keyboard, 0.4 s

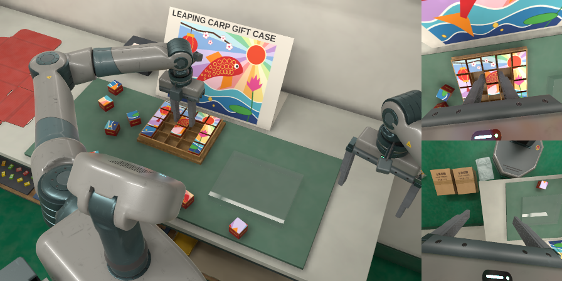R 351 870 598, 0 100 0, -78 0 62, 128. L -92 1066 1021, 0 100 0, 91 0 -42, 42. Base. Camera 1921, -1 75 66, 100 1 0

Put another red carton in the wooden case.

L> a9 r21 q3 z2
